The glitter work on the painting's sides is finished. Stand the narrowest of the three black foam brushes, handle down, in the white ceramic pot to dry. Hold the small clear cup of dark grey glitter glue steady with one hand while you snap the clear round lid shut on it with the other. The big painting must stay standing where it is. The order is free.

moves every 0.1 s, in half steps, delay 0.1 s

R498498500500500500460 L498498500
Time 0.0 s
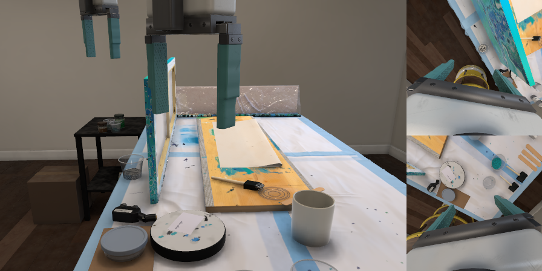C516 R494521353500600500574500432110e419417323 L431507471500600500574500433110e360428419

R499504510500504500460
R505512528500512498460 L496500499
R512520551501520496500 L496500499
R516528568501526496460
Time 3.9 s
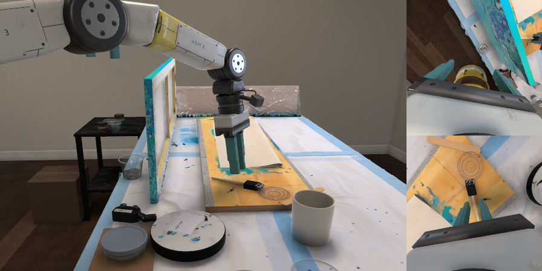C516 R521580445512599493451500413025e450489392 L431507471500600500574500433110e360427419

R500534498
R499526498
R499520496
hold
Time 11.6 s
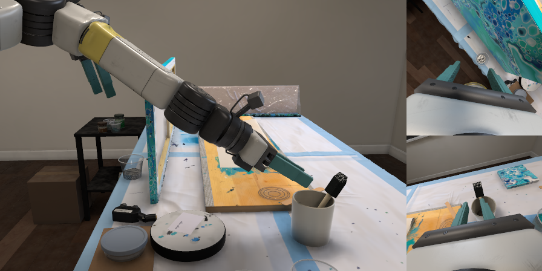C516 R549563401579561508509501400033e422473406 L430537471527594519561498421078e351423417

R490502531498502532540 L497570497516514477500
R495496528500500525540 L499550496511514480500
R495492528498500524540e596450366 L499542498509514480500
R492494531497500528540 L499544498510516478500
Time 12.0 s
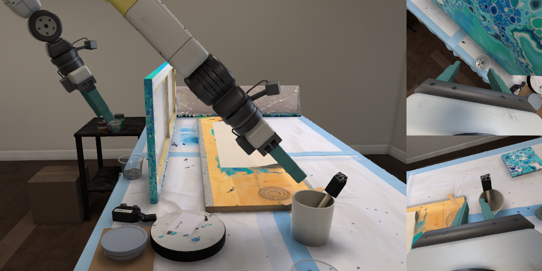C516 R548563407565576505507500400051e442453379 L430550471544586524552498415078e350425423

R487500534500500533538 L501548496511518474500
R486510540499502537500 L501546496511520472500
R482518545498502539500 L501542496509522471500
R481528549498502539500 L503540495507522471500
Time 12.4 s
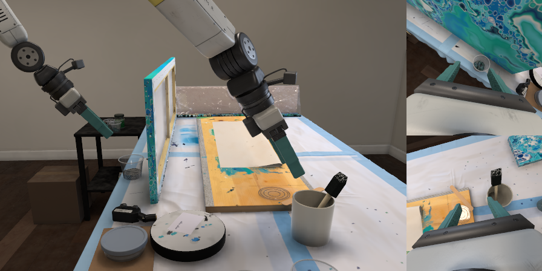C516 R546563416543590502506500400089e456460365 L431561470564574523538496407078e345435438

R481536551499502535500 L501538494507522471500
R483546549499500529500 L501538494509522471500e476578577
R486546546498500522500 L500538492509522471500e477584573
R489536534500502515500 L500538492507522473500e474590570
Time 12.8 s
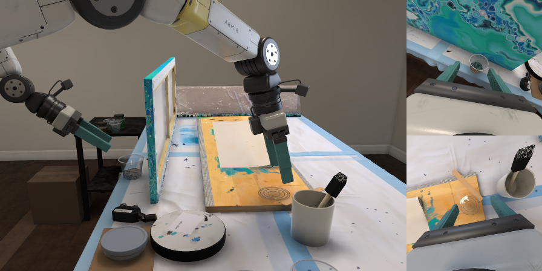C516 R544573427522598501505500400089e463483371 L431570469581557515521496402078e339451455

R492524523500500508500 L501536494507522473500
R496510509501500504500 L506538493508518477500
L512538495507514481500
L516532496503510486500
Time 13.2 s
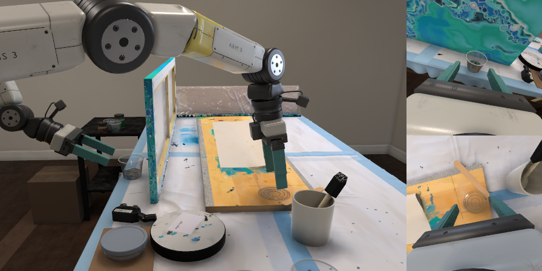C516 R543576430517599501504500400089e464491374 L433578468591541505506499400078e335470466

L513524499502506492500
L506512500
L500504498500500498500
hold
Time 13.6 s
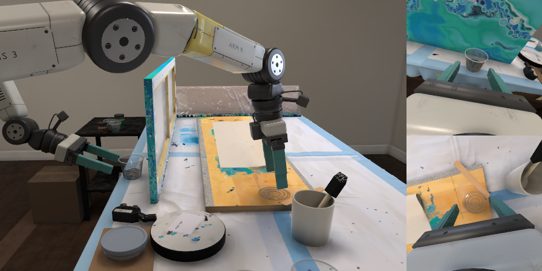C516 R543576430517598501505500400089e464491374 L435582468593537503503500400078e335476468

R497498497
hold
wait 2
R495498497 L498496500
hold
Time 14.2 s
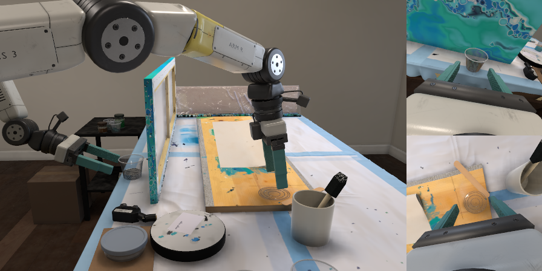C516 R542576430517598501504500400089e464491374 L435582468593537503503500400078e335476468

hold
hold
R499516498500500500497 L515504498500500500497
R499534496 L530510497500500500496
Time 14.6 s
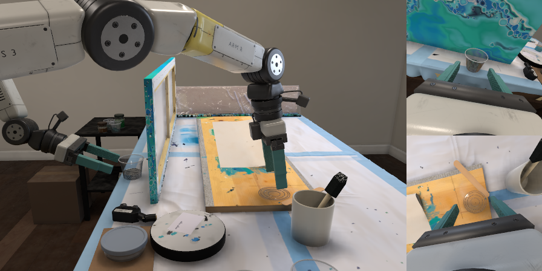C516 R542577430517598501504500400089e464492374 L436582468593537503503500400078e336477469

R499538496 L541516500
R499532498 L544516499
R499524498 L537514499
R497518497 L529510499500500500497
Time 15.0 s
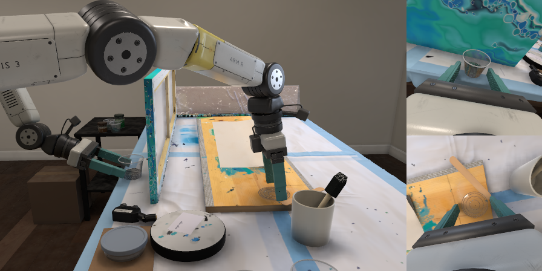C516 R543585430517599501504500400086e464497375 L445586468593537503503500400074e343481469

R497508497 L521508499
L515504500
L509502498
hold
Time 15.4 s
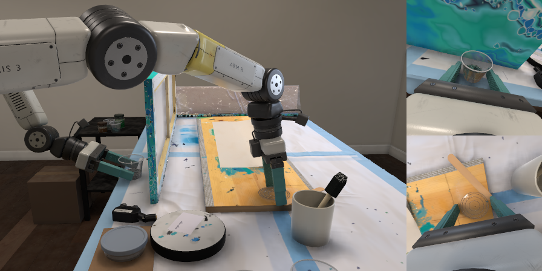C516 R543587430517598501504500400086e464497375 L449587468593537503503500400071e345484469

hold
R497496497500500500497 L496498499502500500497
R497498497500500500496 L498498500502500500496
L499498498500500500500
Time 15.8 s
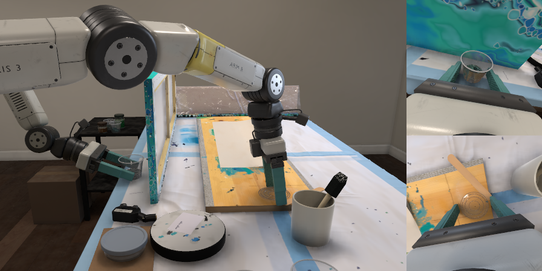C516 R543586430517599501504500400082e464498375 L449587468593538503503500400071e346483469

R496498499500500500497
L498498500500500500497
R495498497500500500497
L498498500500500500497
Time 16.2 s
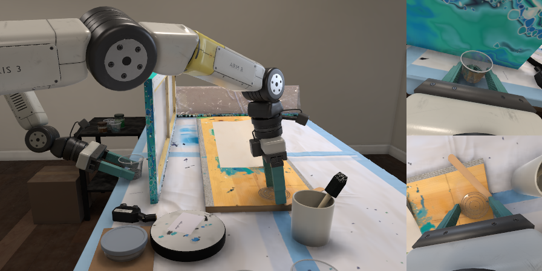C516 R543586430517599501504500400077e464498375 L449587468593538503503500400064e345483469

R497498497500500500497
L499498498500500500497
hold
R497498497500500498496
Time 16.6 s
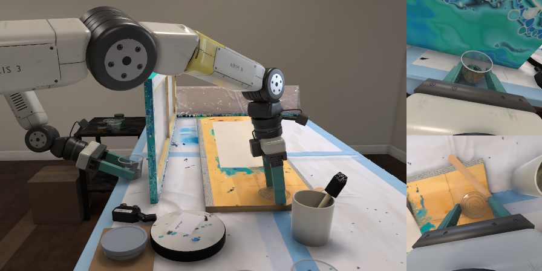C516 R543586430517599501504500400076e464498375 L449587468593538503503500400060e345483469

R497498497500500498509
R497498497500500500500
hold
hold
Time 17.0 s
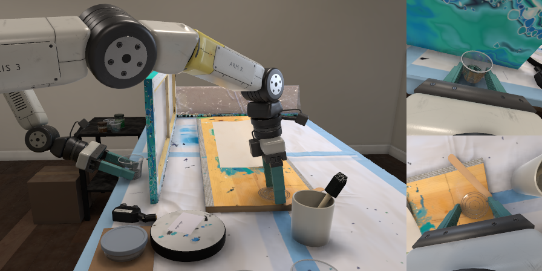C516 R543586430517598501504500400077e464497375 L449587468593538503503500400060e345483469

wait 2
R499478498
R495458495
R478444482
R457444468
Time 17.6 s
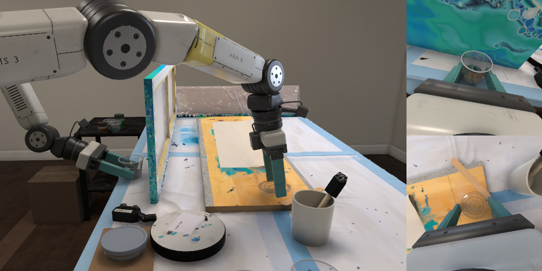C516 R541579428518598501504500400077e464488373 L449587468593538503503500400060e345483469

R436454453
R420474442
R411482436501500502500
R409484435501502504500
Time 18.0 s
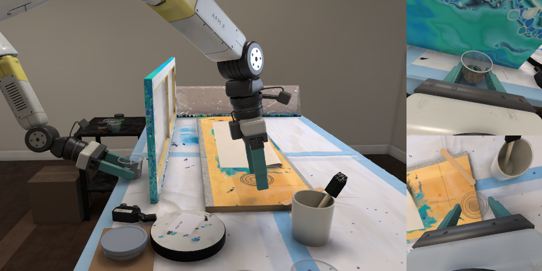C516 R525572417518598502504501400077e458460362 L449587468593538503503500400060e345483469

R411484438
R410484440
R407486443e463440466
R403488452500500502500e460446471
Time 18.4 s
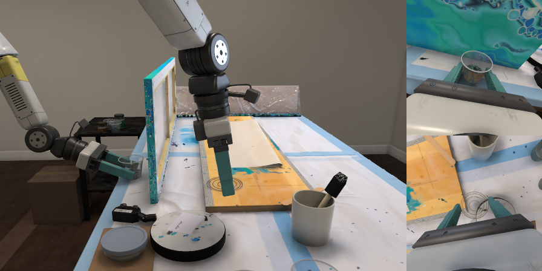C516 R506569403517598502504501400077e448443353 L449587468593538503503500400060e345483469

R400490462
R398490470
R396494478500500502500
R394498487
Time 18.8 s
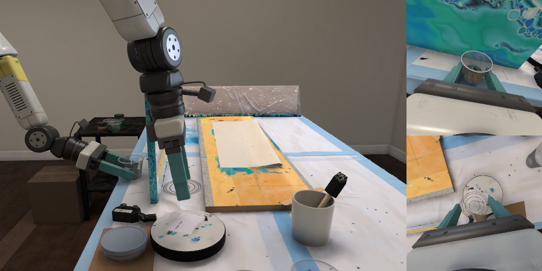C516 R483567397517599502504502400077e437432351 L449587468593538503503500400060e345483469

R394500494
R395498500
R397498517
R404500535
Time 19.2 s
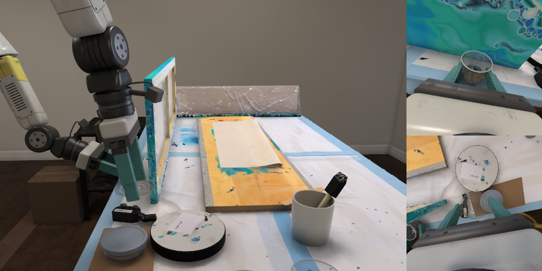C516 R460567398516599502503502400077e424425355 L449587468593538503503500400060e345483469

R424500561
R446500583
R469498595
R488498602e512534551
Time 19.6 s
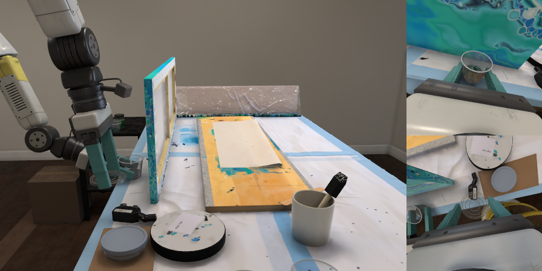C516 R447567415516599501503501400077e419427366 L449587468593538503503500400060e346483469

R498500605502500500500
R500500603
R500498603
R502498604
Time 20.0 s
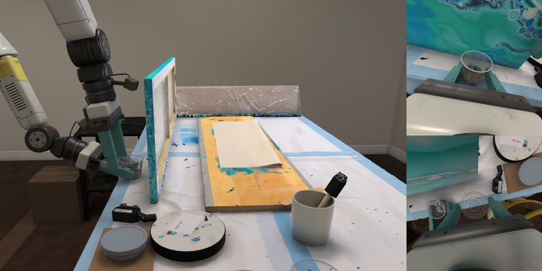C516 R447567439516599502503501400077e421436378 L449587468593538503503500400060e345483469

R503498602
R501498599
R500498589
R500502572
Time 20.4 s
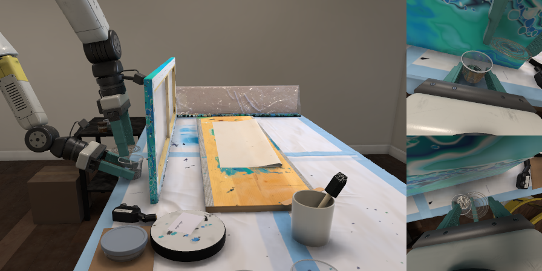C516 R447567461516599501503501400077e421447390 L449587468593538503503500400060e345483469

R501516546
R500528525
R500530508
R500526500
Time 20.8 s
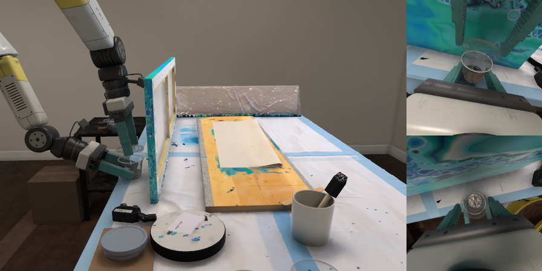C516 R447572468516599502503501400077e421454396 L449587468593538503503500400060e345483469

R501516496
hold
hold
hold
hold
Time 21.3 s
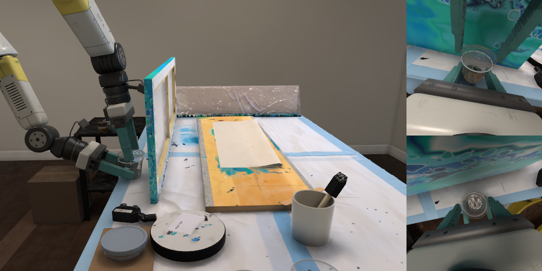C516 R447574468516599502503502400077e421455396 L449587468593538503503500400060e345483469

R500498498
R502498499
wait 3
R499506498
R499514498
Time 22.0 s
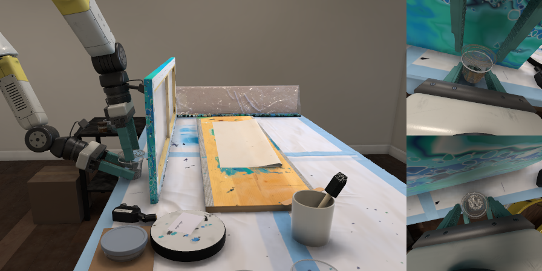C516 R448574468516599502503502400077e421455397 L449587468593538503503500400060e345483469

R499516498
R500512498500500500510
R500506498500500500508e512512501
Re513510499 L500498498
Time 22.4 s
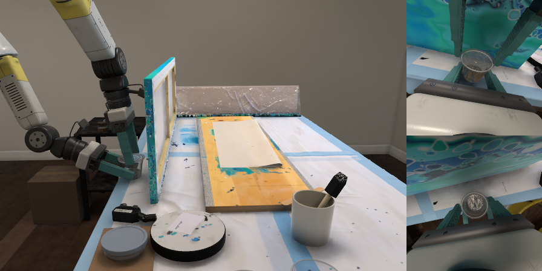C516 R447577468516599502503502400077e422457397 L449587468593538503503500400060e346483469

hold
hold
hold
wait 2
R499490498500500506500
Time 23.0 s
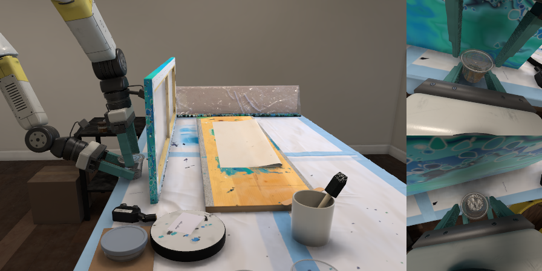C516 R448578468516599502503502400085e423457397 L449587468593538503503500400060e345483469

R497482497499500510500
R497486497498500514500
R495492497497500518500
R497496497498500516500 L500498498
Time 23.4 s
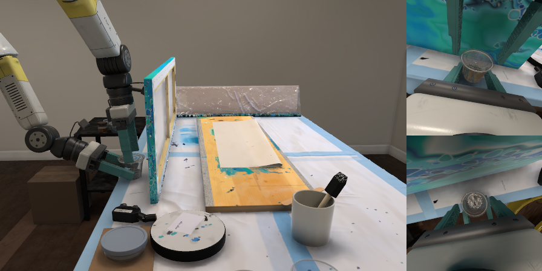C516 R447575468507600501503501400085e428459395 L449587468593538503503500400060e345483469

R497498497499500512500
R497498497
hold
hold
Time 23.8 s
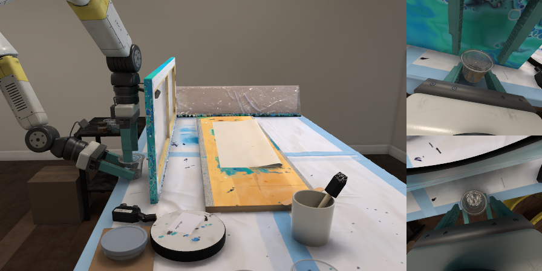C516 R446575468500600500503500400085e430460394 L449587468593538503503500400060e346483469

R500500498500500500467
hold
hold
hold
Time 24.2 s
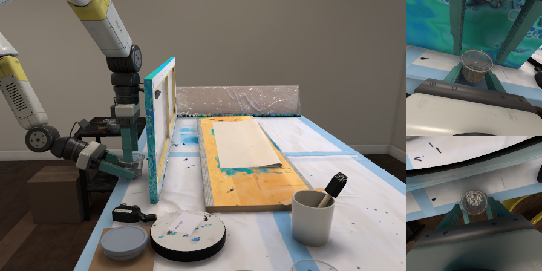C516 R446575468500600500503500400057e430461394 L449587468593538503503500400060e346483469

hold
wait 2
R499504498
R499512498
R499516496
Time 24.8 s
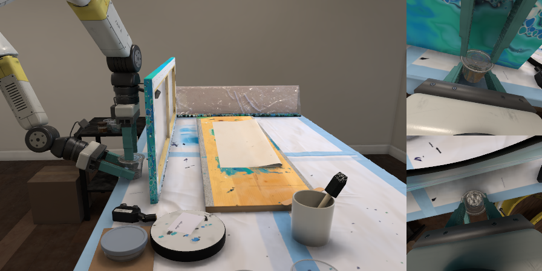C516 R446576468500600500503500400052e430461395 L449587468593538503503500400060e346483469

R501518496
R501526496
R499530496
R499532496
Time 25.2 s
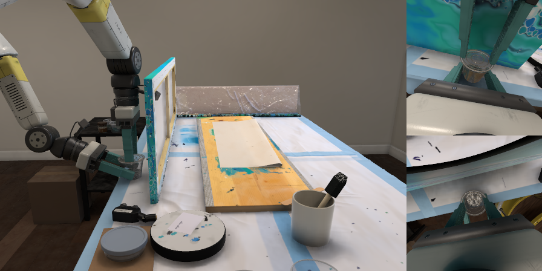C516 R446577468500600500503500400052e430462395 L449587468593538503503500400060e346483469

hold
hold
R499520496
R499508496
R499492496
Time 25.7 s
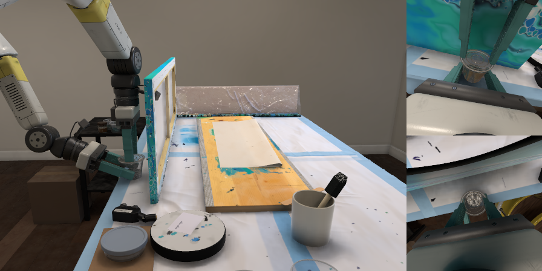C516 R446576468500600500503500400052e430462395 L449587468593538503503500400060e346483469

R499478496
R499472498
R499478498 L499498498500500498520
R499488498
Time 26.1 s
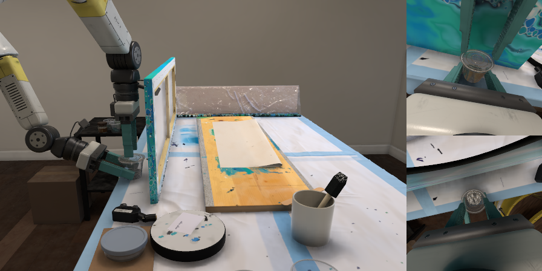C516 R446572468500600500503500400052e430459394 L449587468593537503503500400060e345484469

L499498498500500500500
hold
hold
hold
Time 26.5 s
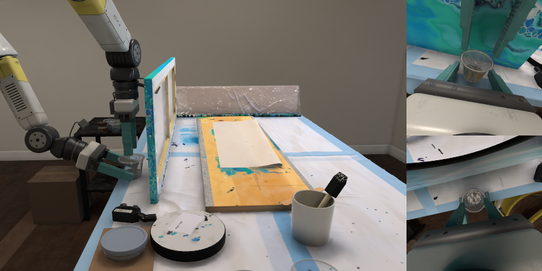C516 R446572468500600500503500400052e430459394 L449587468593537503503500400080e345483469

R499496498500500500538 L497498497
R496482493 L482490497
R490462489 L461482498
R483440485 L437474496
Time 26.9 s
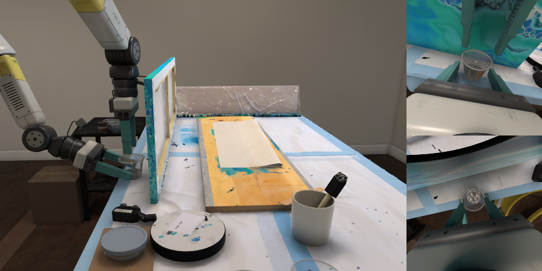C516 R445568467500600500503500400077e429456392 L445586468593537503503500400080e342481469

R478428482 L423468495
R480430480 L427468496
R484440483 L437472496
R488456489 L453480496
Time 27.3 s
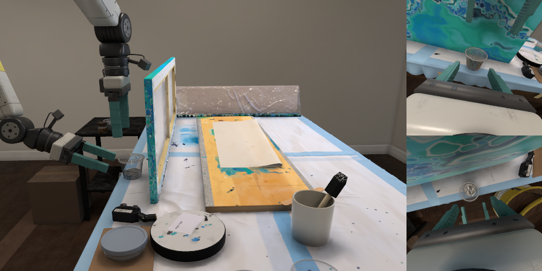C516 R441553464500600500503500400090e425446386 L429579468593537503503500400080e331473468

R492472492 L470488496
R497486495 L486492497
R499494496
hold
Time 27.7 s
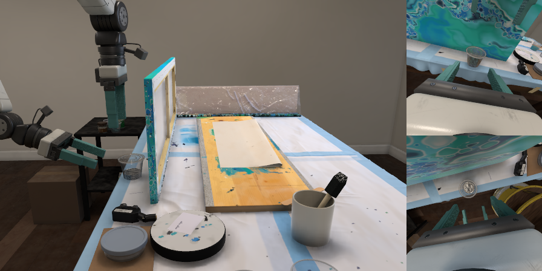C516 R440549463500600500503500400090e424444384 L425577468593537503503500400080e328471467

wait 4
L501500496
hold
hold
hold
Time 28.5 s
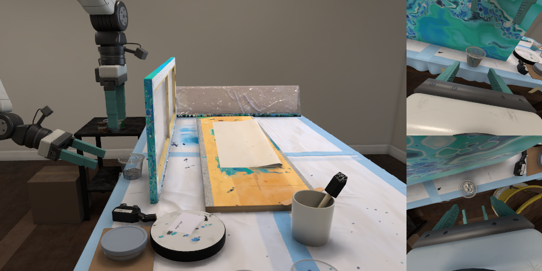C516 R440549463500600500503500400090e424444384 L425578467593537503503500400080e328471467

hold
hold
hold
hold
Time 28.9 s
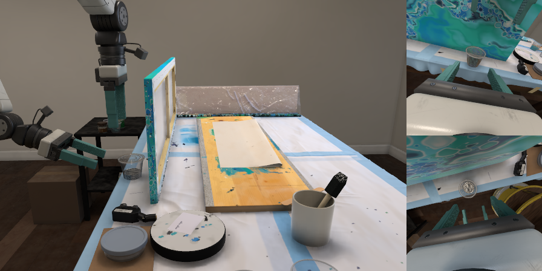C516 R440549463500600500503500400090e424444384 L425578467593537503503500400080e328471467

hold
hold
hold
hold
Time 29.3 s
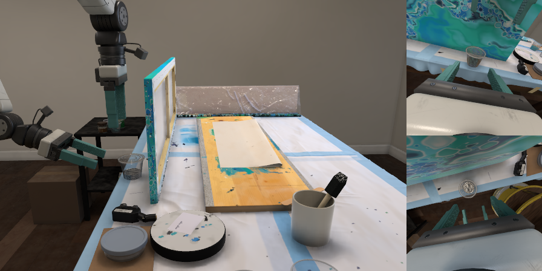C516 R440549463500600500503500400090e424444384 L425578467593537503503500400080e328471467

done
